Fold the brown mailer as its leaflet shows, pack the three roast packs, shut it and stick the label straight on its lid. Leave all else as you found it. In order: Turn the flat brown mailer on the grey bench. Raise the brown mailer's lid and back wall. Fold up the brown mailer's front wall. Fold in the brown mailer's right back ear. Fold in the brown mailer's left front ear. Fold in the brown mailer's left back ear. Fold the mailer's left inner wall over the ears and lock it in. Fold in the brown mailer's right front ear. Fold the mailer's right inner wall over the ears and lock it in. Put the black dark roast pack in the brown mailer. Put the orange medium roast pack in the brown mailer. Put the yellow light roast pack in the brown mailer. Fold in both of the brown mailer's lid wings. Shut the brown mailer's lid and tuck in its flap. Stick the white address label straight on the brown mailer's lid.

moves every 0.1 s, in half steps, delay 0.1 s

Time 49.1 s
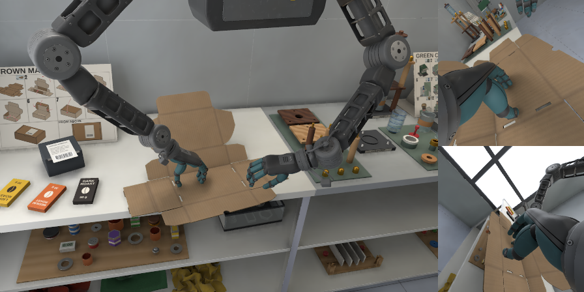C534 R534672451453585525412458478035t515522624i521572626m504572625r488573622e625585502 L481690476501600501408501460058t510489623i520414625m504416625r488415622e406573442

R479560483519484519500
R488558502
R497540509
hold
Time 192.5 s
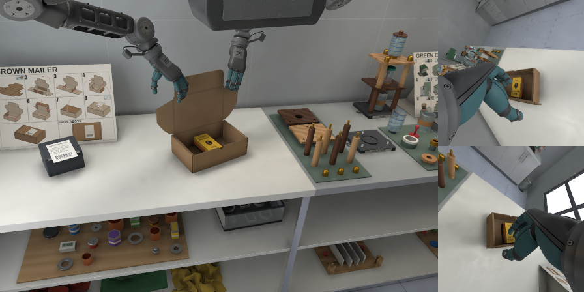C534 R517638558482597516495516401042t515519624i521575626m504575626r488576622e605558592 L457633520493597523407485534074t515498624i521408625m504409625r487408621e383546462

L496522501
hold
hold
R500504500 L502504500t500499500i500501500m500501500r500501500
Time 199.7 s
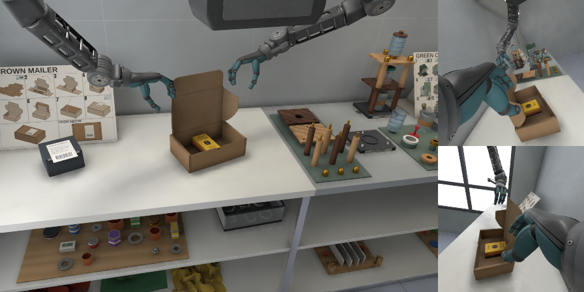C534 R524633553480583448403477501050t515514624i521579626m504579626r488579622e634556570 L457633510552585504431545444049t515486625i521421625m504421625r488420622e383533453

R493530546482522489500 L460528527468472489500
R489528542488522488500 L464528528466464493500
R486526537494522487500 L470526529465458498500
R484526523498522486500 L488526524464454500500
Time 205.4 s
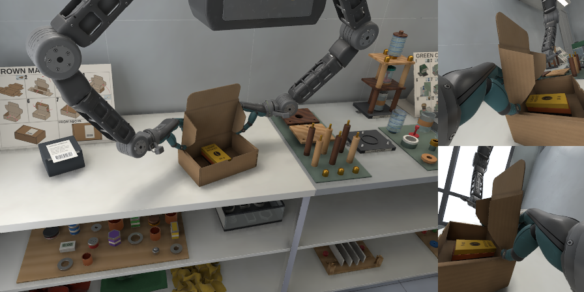C534 R517668533436570469424436512047t518518624i521581625m504579626r488579622e622582557 L475667507557571542475564427047t517483624i521421626m504421625r488420622e406573443

R501506494517486503500t493493501i501494500
R502506489525480504500t492492501 Lt496505500
R502506486529478505500t491492500 Li500500499
R502506486529478503500t490491500 Lt496506500i500499499
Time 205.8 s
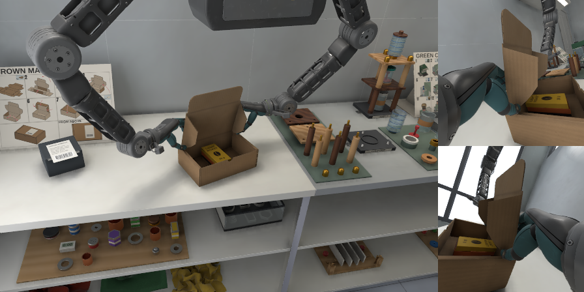C534 R517668532437572470425434501046t518518624i520579625m504579626r488579622e621582558 L475667507557571542475564427046t516483624i521422626m504421625r488420622e406573443

R502508486525482502500t490490499 Lt495506501i500498500
R502508488522484500500t490489499 Lt495507500
R502508488520484499500t490489499i502500500
R502508488520482497500t490488499 Lt495507500
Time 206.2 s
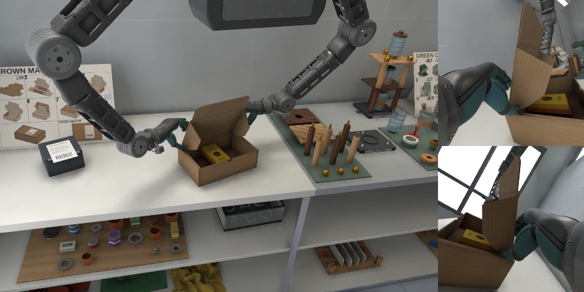C534 R517667530439575475427435481045t516518624i520575625m504579626r488579622e621581560 L475667507557571542475564427048t516484624i521421625m504421625r488420622e406572443

R502510489520482497500i502502501 Lt495508500
R502510489520484497500t491487500i503502501
R504510489519482495500i503503501
R504512487523478494500t491486500 Lt495509500
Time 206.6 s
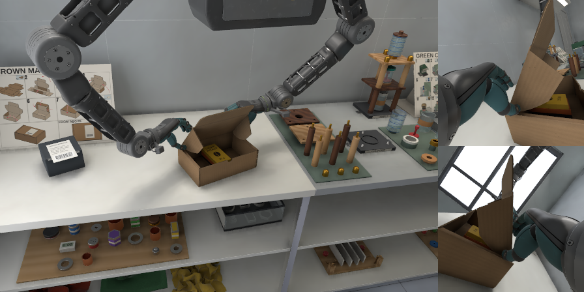C534 R517667529443579479428439466046t515517624i520577625m504579626r488579622e620579563 L475667507557571542475564427048t515484624i521421625m504421625r488420622e406572443

R504514487525476494500
R504512489517482495500t491485499i504502500 L500506500
R505512493510490496500 Lt495509500
Rt491484499 Lt495510500
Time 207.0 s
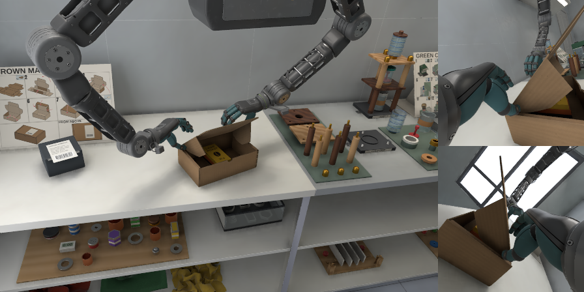C534 R517668528448583482432446450047t515517624i520578625m504579626r488579622e618578568 L475667507557571542475564427048t515484624i521421625m504421625r488420622e406572443

R505512495i505502501
R505512495504496497500t491484499
R503504493511496490500t491483499 L498500498
R503498491519496481500 L495496497t495510500
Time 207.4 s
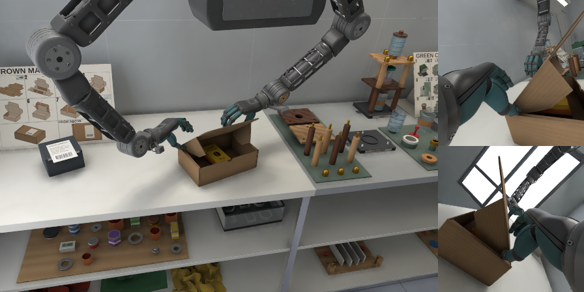C534 R517668527448584482432447450048t515516624i520579625m504579626r488579622e618577568 L475667507557571542475564427049t515485624i521421625m504421625r488420622e406572443

R504500489522498472500t493484498 L489490494t495510500
R504502489519502470500t502500500 L485484492500502500500t496508500
R504502487519506470500t507511501i502499500 L482468501500510500500t497506500
R504504487517508471500t507512501i499499499 L484452513498520500500t501499500
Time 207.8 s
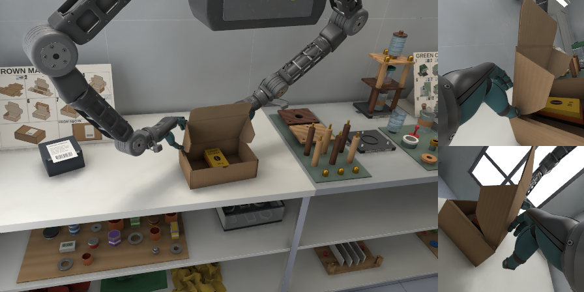C534 R518668526462592493425465444064t508501623i525581626m504579626r488579622e616575574 L473664506557571542474564427056t511492625i521421625m504421625r488420622e404570442

R504506487517508471500t505508500i499499499 L493454521487522506500t504493500
R500508488517508471500t502504500i496499500 L508472523474520513500t504492500
R502510488515510471500i498500500 L522490521466516518500
R502508489514510475500i498500500 L524500520467512522500
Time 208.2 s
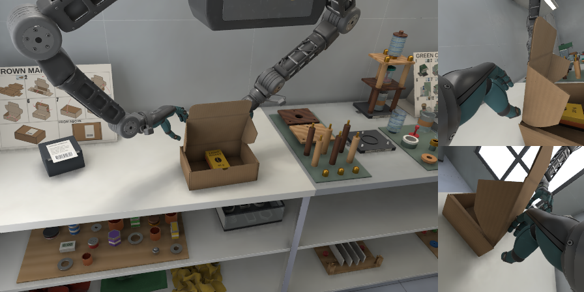C534 R519669524482598506417488446051t515513624i523579625m504579626r488579622e610575577 L472657509559576527462556426052t514488625i521421625m504421625r488420622e396562446

R501508494513506480500i499500500 L525504518468508526500
R499506494510502484500 L529508517468502528500
L530508519468494530500
R500502500 L534510519471484531500
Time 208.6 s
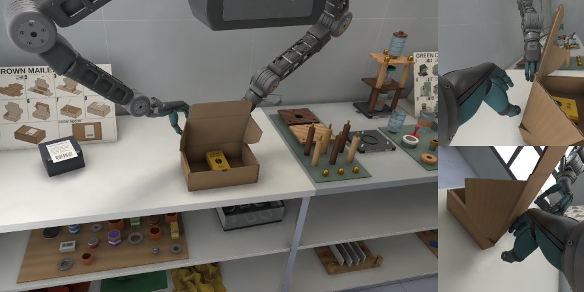C534 R520671523498599515414506450050t515514624i521579625m504579626r488579622e604578578 L477658512545589505450530419050t515486625i521421625m504421625r488420622e393560451

L533510515471472531500
L531512513471462531500
L525512516469450532500
L525512518469442532500e634572443
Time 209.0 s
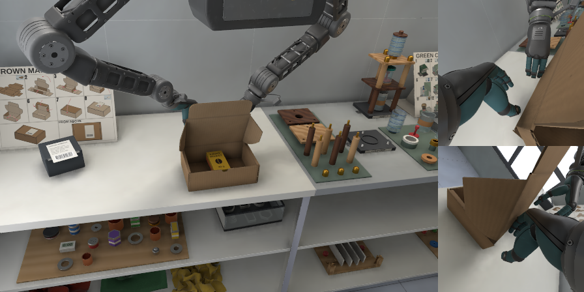C534 R520671522499599516414507450050t515514624i521579626m504579626r488579622e603579578 L483660515526596491462502408050t515486625i521421625m504421625r488420622e405570440

L525512518466432530500e649572459
L525514518466428528500
L525522516467426524500
L526530510468432517500
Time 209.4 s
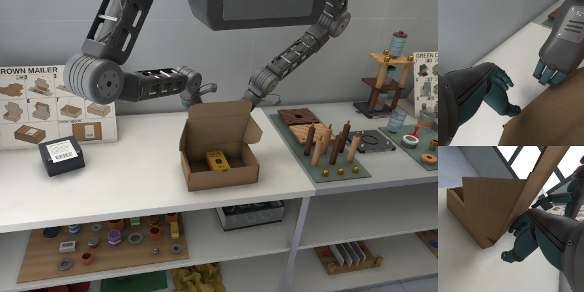C534 R520671523499599516414507450050t515514624i521579626m504579626r488579622e603578578 L487662518514596477508476403050t515486625i521421625m504421625r488420622e434584431

L519544503480448512500
L512550496493466505500
L505536491498482502500
hold
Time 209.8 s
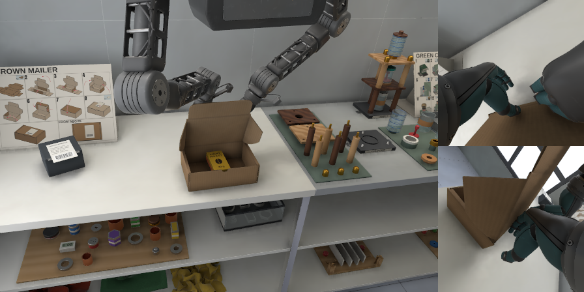C534 R520671523499599516414507450050t515514624i521579626m504579626r488579622e603578578 L491670518517593469546464418050t515486625i521421625m504421625r488420622e457591433

L500502502
hold
hold
hold
R513492504494502503500 L477494510
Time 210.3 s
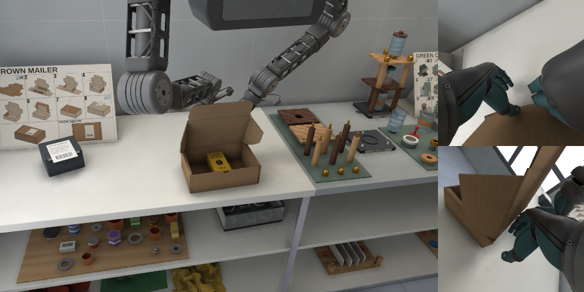C534 R520671523499599516414507450050t515514624i521579626m504579626r488579622e603578578 L491672518518593469548464420050t515486625i521421625m504421625r488420622e458591433

R524484508487506508500 L454490516502502498500
R524484510478514516500 L443488512509512492500
R515490506469522523500 L449488498516524487500
R510496500464528526500 L457490487522532484500e393460479
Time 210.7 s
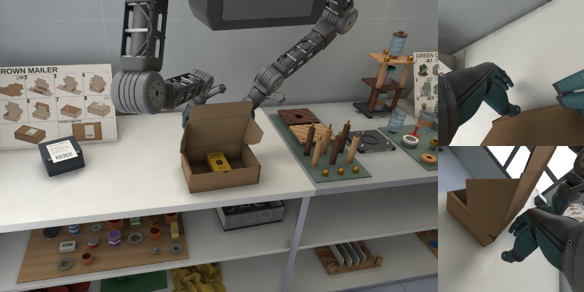C534 R523669524494599508411498453050t515514624i521579626m504579626r488579622e611575577 L484671520519594471545465418050t515486625i521421625m504421625r488420622e452590433

R510496500462528527500 L465490486523536482500
R510496500464528524500 L471490483525538480500
R510496498467528524500 L472492480525538480500
R510498496471530519500 L470494481525538480500
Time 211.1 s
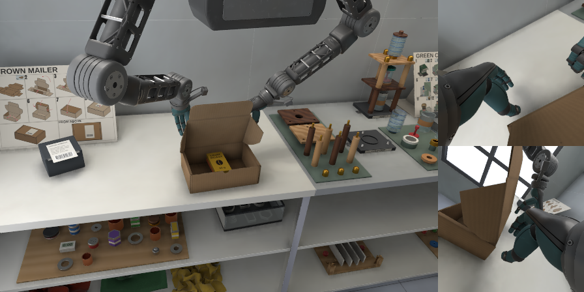C534 R525667523475596486407472475050t515514624i521579626m504579626r488579622e625574564 L477668518524595480519476405050t515486625i521421625m504421625r488420622e430581430

R508498499474530516500 L471494483525538478500
R506496499480530514500 L471492485525538478500
R506496497486530513500 L475494482525538480500
R507496493489530510500 L480494479527538479500
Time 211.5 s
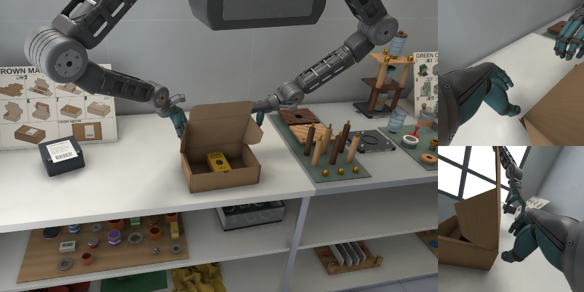C534 R526666522460588476409459501050t515514624i521579626m504579626r488579622e634576546 L472667514534593489490492401050t515486625i521421625m504421625r488420622e409569435

R507496493493530507500 L484494476527536481500
R505496491497528505500 L486494468534530486500
R506498489501528504500 L497494458541524489500
R511498480501530504500 L512496449543520491500
